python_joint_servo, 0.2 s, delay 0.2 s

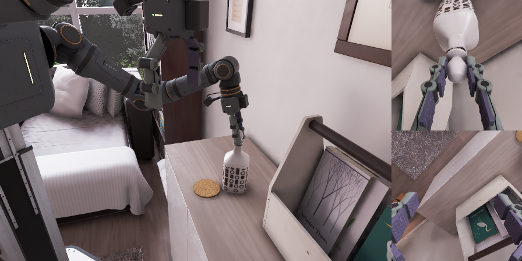R joints 112 -21 2 8 -112 22, 610 4 495, 0 0 -100, 0 100 0, 106. L joints 34 33 83 31 -103 -2, 592 418 213, 26 1 -97, -4 100 0, 26. Torso joints 759. Camera 822 -333 643, -41 78 -47, 88 47 1
right.servo_j([1.955, -0.361, 0.028, 0.142, -1.958, 0.390])
right.gripper.move(0.106)
left.servo_j([0.591, 0.573, 1.449, 0.547, -1.796, -0.029])
left.gripper.move(0.026)
torso.move(0.759)

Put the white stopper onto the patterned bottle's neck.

left.servo_j([0.595, 0.569, 1.444, 0.544, -1.797, -0.031])
left.gripper.move(0.049)
